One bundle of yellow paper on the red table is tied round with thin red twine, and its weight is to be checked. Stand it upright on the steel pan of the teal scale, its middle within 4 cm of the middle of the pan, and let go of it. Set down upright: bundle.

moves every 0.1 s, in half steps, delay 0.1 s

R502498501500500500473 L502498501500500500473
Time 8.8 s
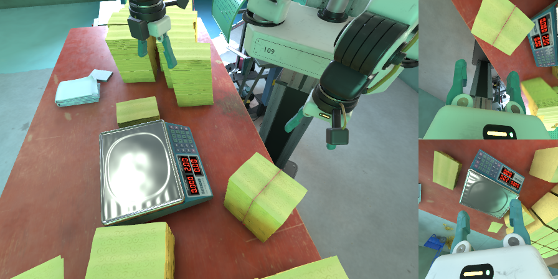C552 R472571364500600500586500450072e525480408 L555585319500600500414500551072e600482359

R507500500498504499500 L506500499500498503500
R517504497497510498500 L508502496503494507500
R528510495495520497500 L513504492504488512500
R536516491493528493500 L517506490504484515500
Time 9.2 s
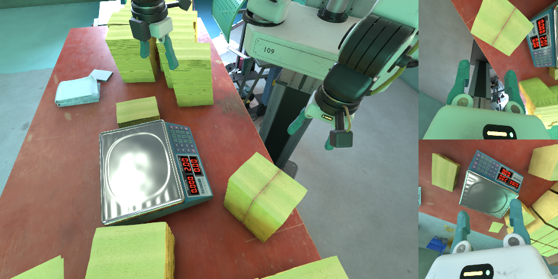C552 R476573363502600498581497441072e526480409 L557586318494600502411494545045e601482358

R544522489491532491500 L522510486505482518500
R551526490490534490500 L524512483507480522500
R553530491490536490500 L525516481507478522500
R555534492490538490500 L528518481507478522500
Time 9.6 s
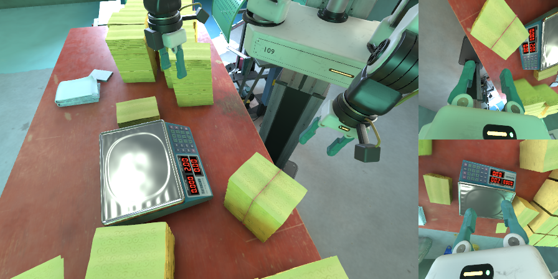C552 R486579361507599490562487423045e527479409 L561589314479598504407479531045e605482356

R555536492490538490500 L529520484507478522500
R555536492490538490500 L530522482506478523500
R556538493490538490500 L528524481506478523500
R556538493490536490500 L528524481507478522500
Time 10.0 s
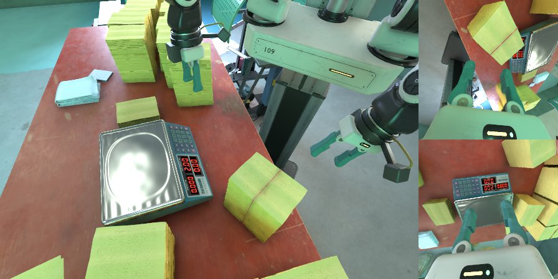C552 R497588359510598480538478410045e528479409 L567594310463593504408463515045e609483350

R555540492490536490500 L527524482507478522500
R553542491490536490500 L527526482506478523500
R551540490490536490500 L527526482506478523500
R550540491489536492500 L524526483507478522500
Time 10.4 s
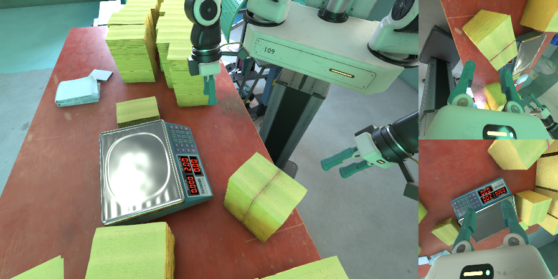C552 R507596357510596472515471405045e527480406 L572599306450586502414450500045e617487341

R542536493489534492500 L520522485508482520500
R533530494491528491500 L516518487505484518500
R528528495493524493500 L512516489504486515500
R528532498495524494500e377552550 L511516491504484515500
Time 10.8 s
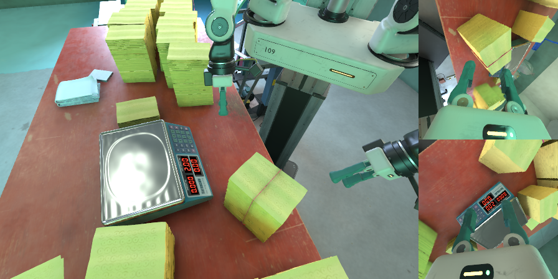C552 R515603355508593465492465407045e517484406 L575604303439579499422439487045e624492334

R528528495493528493500e344586576 L511518491505484518500
R523520482489532492500e358606569 L509518491505482518500
R522522476487534491500e390614542 L508518489506480519500
R523528477487536491500e417614520 L506520487507478522500
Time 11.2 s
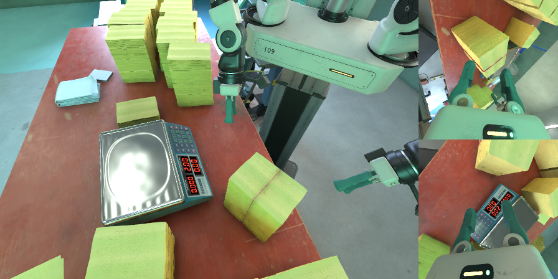C552 R520610352505591458466462414045e490503417 L577609300428569492435429473045e632499328

R522528479487538494500e437608507 L504518488507478522500
R521524481487538494500 L501516488507478522500
R513518482489534492500 L497512493505480521500
R507516483490528493500 L493508495505484518500
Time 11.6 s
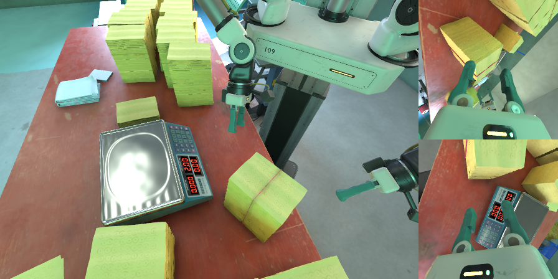C552 R524614348498587451446458427045e479523418 L577612298421559485449423462045e639507323

R502512487493522495500 L492504497504488512500
R501506491495516497500 L494502498501490508500
R501502496497510498500 L497500500501494506500
hold
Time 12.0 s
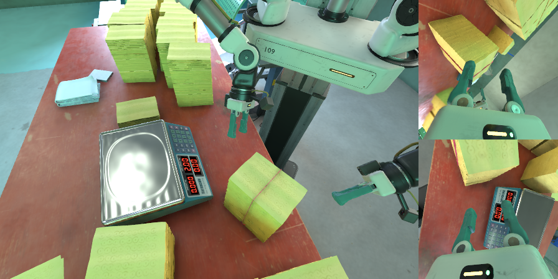C552 R524616345495586449436458436045e478530417 L576613297418554480458420457045e641511322

hold
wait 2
L500498503
R500496503 L501498506
hold
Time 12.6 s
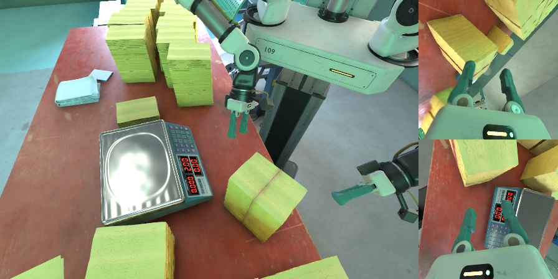C552 R524616345494586449436458436045e478530417 L576613297418554480458420457045e641511322

R500498503
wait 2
R500500500 L499500502
R498508489 L490512500
R496518475 L480526498
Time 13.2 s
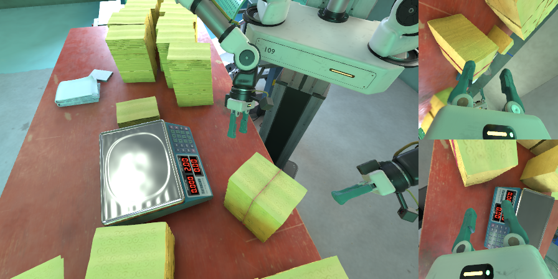C552 R524617344494586449436458436045e478531416 L575614297418554480458420457045e641512321

R495530462 L469546495
R494540457500498500500 L462562495
R497546459 L460570494
R499548463 L460570494
